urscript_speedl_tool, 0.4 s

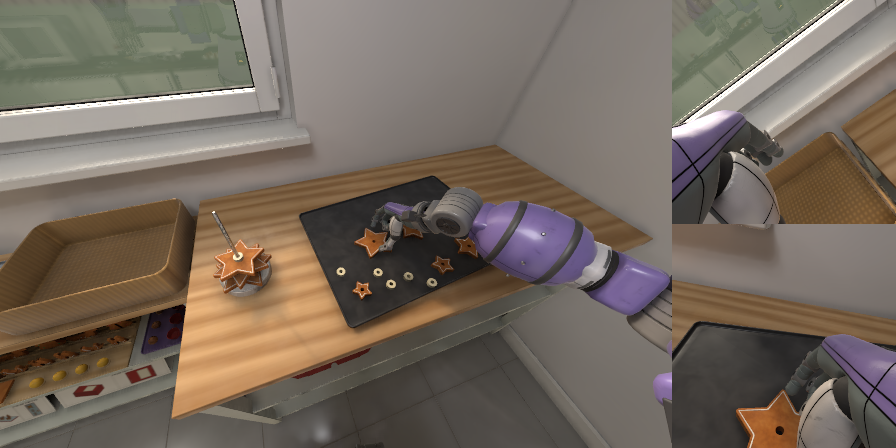R 110 453 383, -40 91 -6, -14 0 99, 45, tips 15 6 121, 15 88 122, 7 44 74, -10 40 66. L -491 163 239, 1 100 0, 29 0 -96, 96, tips 15 12 123, 21 -106 124, 4 -106 125, -13 -107 122. Base. Camera 508, 0 73 68, 100 0 0

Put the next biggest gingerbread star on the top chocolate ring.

speedl(in_tool([-0.078, -0.004, -0.021, -0.09, 0.00, 0.19]), a=5) # right
rq_move(135) # right
set_thumb([0.000, 0.000, 0.000]) # right
set_index([0.000, 0.000, 0.000]) # right
set_middle([0.000, 0.000, 0.000]) # right
set_ring([0.000, 0.000, 0.000]) # right
speedl(in_tool([0.000, 0.000, 0.000, 0.00, 0.00, 0.00]), a=5) # left
rq_move(0) # left
set_thumb([0.000, 0.000, 0.000]) # left
set_index([0.000, 0.000, 0.000]) # left
set_middle([0.000, 0.000, 0.000]) # left
set_ring([0.000, 0.000, 0.000]) # left
set_base([0.000, 0.000, 0.000])
